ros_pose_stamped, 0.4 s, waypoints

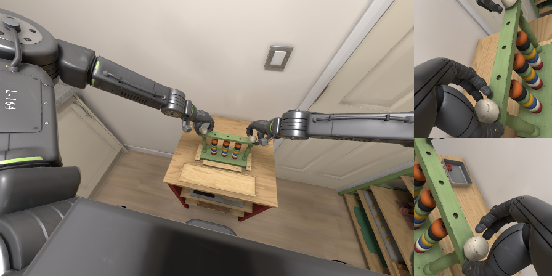R 487 -103 1009, 0 0 -100, 84 54 0, 37, tips 13 15 105, 20 64 105, 6 64 105, -8 34 54, -18 33 50. L 484 103 1007, 0 0 -100, -64 77 0, 36, tips 13 -15 104, 20 -63 105, 6 -64 105, -8 -33 55, -18 -33 50. Base. Head 12 54. Camera 126 14 1467, 57 12 -81, 21 -98 0
right_pose: {position: {x: 0.4866, y: -0.1032, z: 1.0089}, orientation: {x: 0.480, y: 0.878, z: 0.000, w: 0.000}}
right_gripper: {position: 0.0367}
right_thumb: {thumb_x: 0.0128, thumb_y: 0.0145, thumb_z: 0.1045}
right_index: {index_x: 0.0202, index_y: 0.0637, index_z: 0.1050}
right_middle: {middle_x: 0.0057, middle_y: 0.0640, middle_z: 0.1054}
right_ring: {ring_x: -0.0084, ring_y: 0.0343, ring_z: 0.0543}
right_little: {little_x: -0.0181, little_y: 0.0330, little_z: 0.0496}
left_pose: {position: {x: 0.4842, y: 0.1028, z: 1.0073}, orientation: {x: 0.340, y: -0.940, z: -0.002, w: 0.002}}
left_gripper: {position: 0.0355}
left_thumb: {thumb_x: 0.0131, thumb_y: -0.0151, thumb_z: 0.1044}
left_index: {index_x: 0.0204, index_y: -0.0629, index_z: 0.1051}
left_middle: {middle_x: 0.0057, middle_y: -0.0636, middle_z: 0.1048}
left_ring: {ring_x: -0.0084, ring_y: -0.0330, ring_z: 0.0548}
left_little: {little_x: -0.0181, little_y: -0.0328, little_z: 0.0499}
base: {forward: 0.0000, left: 0.0000, turn_left: 0.000}
head: {pan: 0.210, tilt: 0.944}

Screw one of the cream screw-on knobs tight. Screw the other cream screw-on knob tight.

right_pose: {position: {x: 0.4866, y: -0.1026, z: 1.0098}, orientation: {x: 0.289, y: 0.957, z: -0.002, w: 0.000}}
right_gripper: {position: 0.0368}
right_thumb: {thumb_x: 0.0125, thumb_y: 0.0140, thumb_z: 0.1045}
right_ring: {ring_x: -0.0084, ring_y: 0.0343, ring_z: 0.0552}
right_little: {little_x: -0.0178, little_y: 0.0331, little_z: 0.0496}
left_pose: {position: {x: 0.4859, y: 0.1031, z: 1.0079}, orientation: {x: 0.530, y: -0.848, z: 0.001, w: -0.002}}
left_gripper: {position: 0.0353}
left_thumb: {thumb_x: 0.0134, thumb_y: -0.0146, thumb_z: 0.1044}
left_index: {index_x: 0.0204, index_y: -0.0627, index_z: 0.1051}
left_middle: {middle_x: 0.0057, middle_y: -0.0631, middle_z: 0.1047}
left_ring: {ring_x: -0.0084, ring_y: -0.0330, ring_z: 0.0550}
left_little: {little_x: -0.0175, little_y: -0.0335, little_z: 0.0487}
base: {forward: 0.0000, left: -0.0002, turn_left: 0.000}
